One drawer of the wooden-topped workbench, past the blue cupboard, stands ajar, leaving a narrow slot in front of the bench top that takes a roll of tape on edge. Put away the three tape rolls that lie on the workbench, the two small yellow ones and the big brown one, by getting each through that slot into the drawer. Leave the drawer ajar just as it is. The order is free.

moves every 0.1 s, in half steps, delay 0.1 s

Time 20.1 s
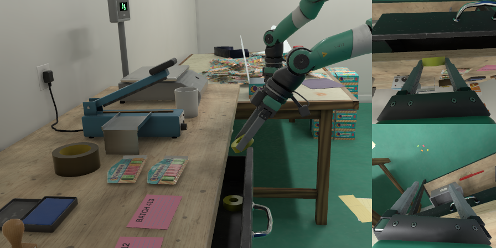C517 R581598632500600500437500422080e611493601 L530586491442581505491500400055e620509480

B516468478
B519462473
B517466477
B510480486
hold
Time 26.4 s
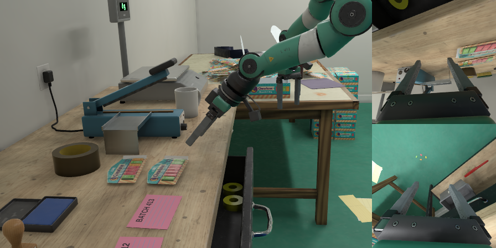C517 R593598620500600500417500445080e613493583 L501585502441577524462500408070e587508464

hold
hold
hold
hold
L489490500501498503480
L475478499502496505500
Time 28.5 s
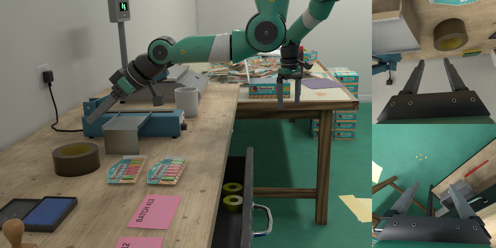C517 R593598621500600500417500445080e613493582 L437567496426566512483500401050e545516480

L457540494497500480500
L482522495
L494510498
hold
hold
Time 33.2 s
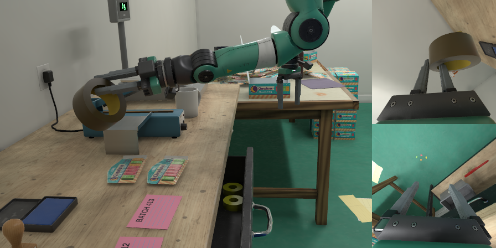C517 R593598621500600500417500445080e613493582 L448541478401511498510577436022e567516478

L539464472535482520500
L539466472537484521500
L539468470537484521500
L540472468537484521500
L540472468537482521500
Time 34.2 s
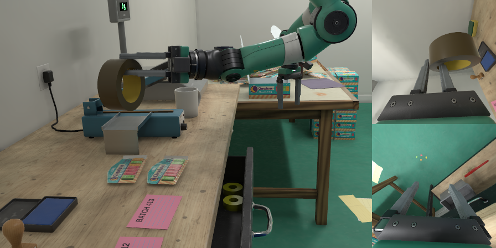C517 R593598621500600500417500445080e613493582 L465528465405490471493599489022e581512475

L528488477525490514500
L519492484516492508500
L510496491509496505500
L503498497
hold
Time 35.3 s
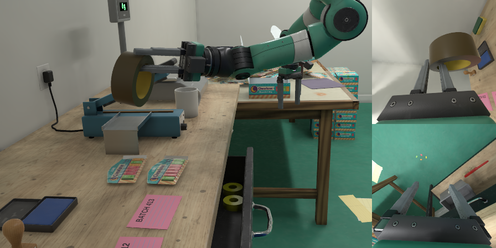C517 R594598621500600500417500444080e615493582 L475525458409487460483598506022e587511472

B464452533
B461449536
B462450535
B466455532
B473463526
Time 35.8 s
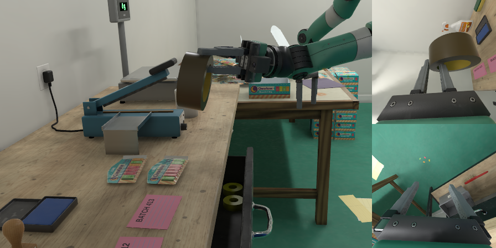C517 R611598618500600500424500435080e635493583 L510525444414487451483598504022e620511470

B481474518
B490487509
hold
hold
L498498499500498500500
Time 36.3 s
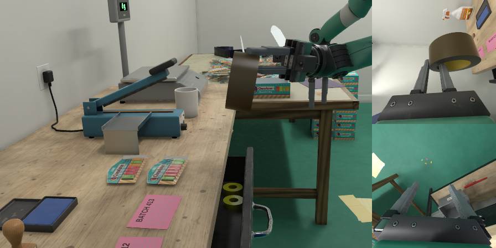C517 R619598618500600500428500431080e646493584 L528525438417487446483598503022e636511471

hold
hold
L500500500
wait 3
R500504500 L500504500
R500516500e500516500 L500514500e500516500
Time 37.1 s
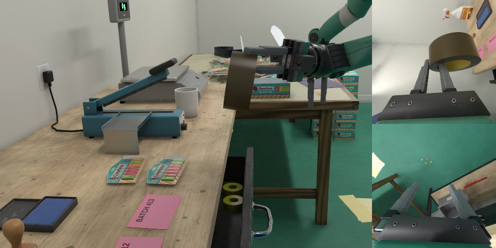C517 R619598618500600500428500431080e645493584 L528525439417487446483599503022e636511470

R500530500e500530500 L500530500e500530500
R500546500e500544500 L500544500e500544500
R500558500e501554498 L500556500e497552501
R499566502e501560496 L500564500e496558500
R497566501e501560496 L500564500e496558500
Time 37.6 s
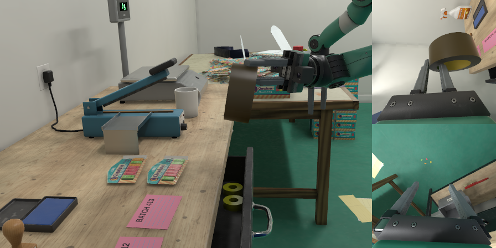C517 R619605618500600500428500431080e646500584 L528532439417487446483599503022e635518470

R497564501e501558498 L498562499e497556501
R497560501e501556498 L498556499e499556502
R499560502e501556498 L500556500e500556500
R499558502e500556500 L500554500e500554500
R499558502e500556500 L500554500e500554500
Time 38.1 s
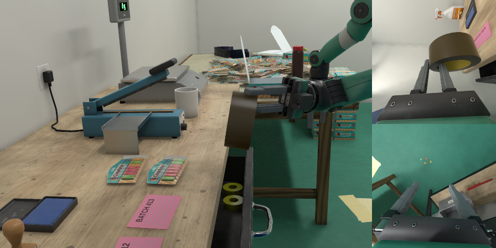C517 R619618618499600501428500431080e646513584 L528546438417487446483599503022e635531470

R497560501e501556498 L500556500e500556500
R497560501e501556498 L500558500e500556500
R497560501e501556498 L500558500e500556500
R499556502e500554500 L500552500e500556500
R499548504e499552504 L500544500e504554501
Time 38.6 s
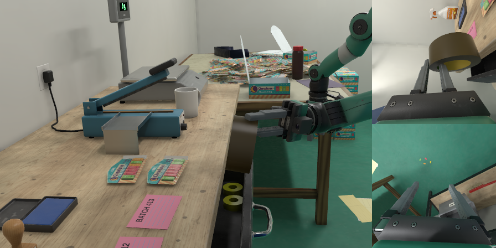C517 R619631618499600501428500431080e646525584 L528559439417487446483599503022e635543470

R499536504e499540504 L500532500e504542500
hold
hold
hold
L500502500
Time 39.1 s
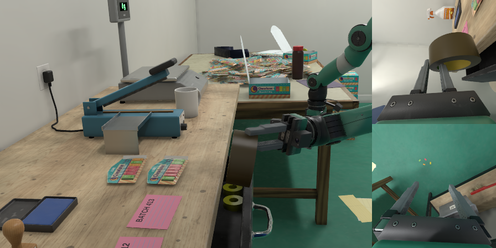C517 R619638619500600500428500431080e645533584 L528565439417487445483599503022e636551470

hold
hold
L496512500
L491524501
L486544503
L481556504
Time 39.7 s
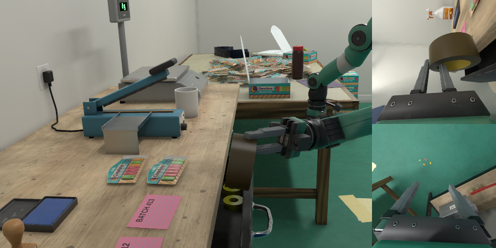C517 R619638618500600500428500431080e645533584 L527568439417487446483598502022e634552470

L483558504
L486552503
L491542501
L493538502
L494534500
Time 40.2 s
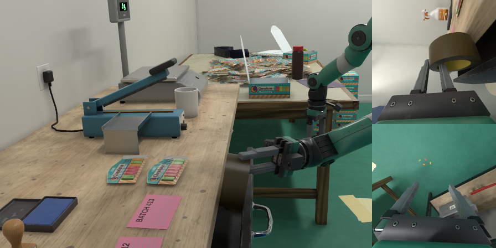C517 R619638618500600500428500431080e645533584 L524579439417487446483598502022e627554470

L493534502
L494536500
L493538502
L491542501
L491544501
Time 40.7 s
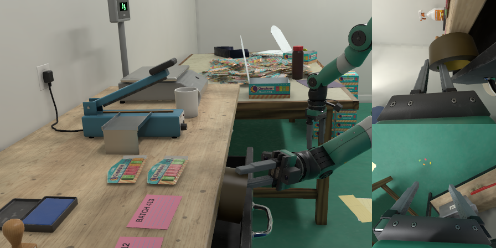C517 R619638618500600500428500431080e645533584 L523587440417487446483598502022e620555471

L491540501
L494530500
L496518500
hold
hold
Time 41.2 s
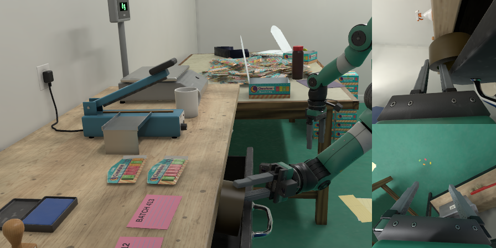C517 R619638618500600500428500431080e645533584 L521594440417487446483599503022e612556471

hold
L500498500
hold
L500498500500500500510
L500500500500500500508
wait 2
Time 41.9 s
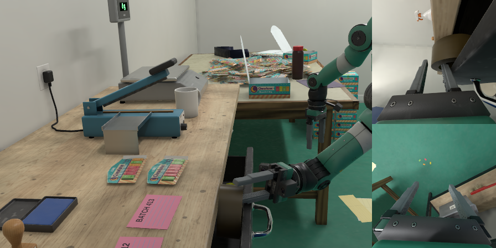C517 R619638618500600500428500431080e645533584 L521594440417487446483599503031e612556471

L505500498
L516500498
L530500494
L541498492
L546498492
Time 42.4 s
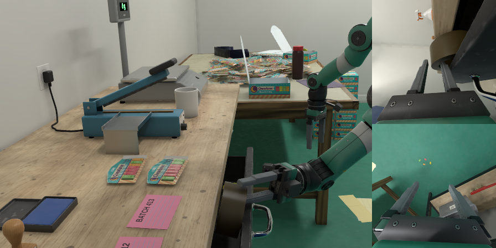C517 R619638618500600500428500431080e645533584 L524594439417487446483599503031e614556471

L541498492
L532500495
hold
hold
hold
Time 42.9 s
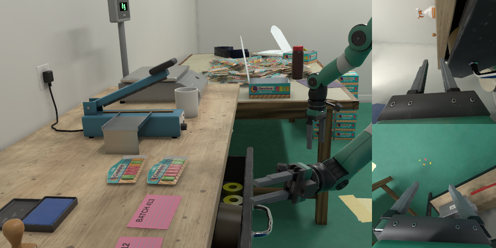C517 R619638618500600500428500431080e645533584 L531594438417487446483599503030e621555471

hold
hold
L511490498500500500540
L526478495500500500540
L544456491500500500540
L555436491500500500535
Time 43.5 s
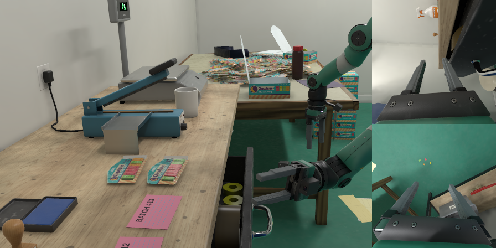C517 R619638618500600500428500431080e645533584 L534591438417487446483599503052e624555471

L557412490
L554402493
L543410495499500502500
L529432496
L516460498
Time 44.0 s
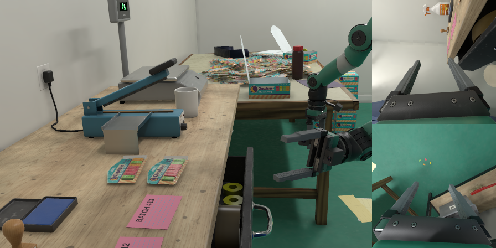C517 R619638618500600500428500431080e645533584 L545573436417488445484599503079e644547475

hold
hold
hold
hold
hold
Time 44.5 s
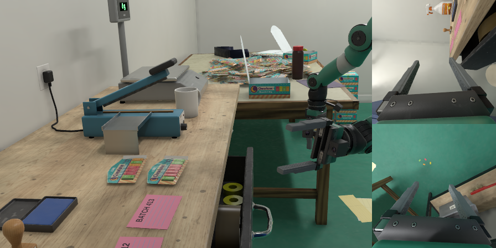C517 R619638618500600500428500431080e645533584 L546570436417487445483598503079e647545478

hold
hold
hold
hold
hold
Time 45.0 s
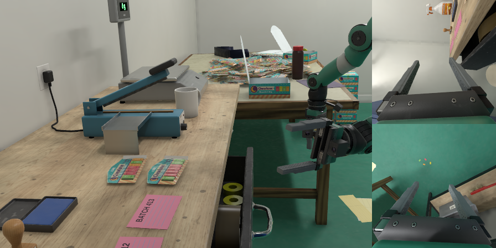C517 R619638618500600500428500431080e645533584 L546570436417487445483598503079e647545478

done
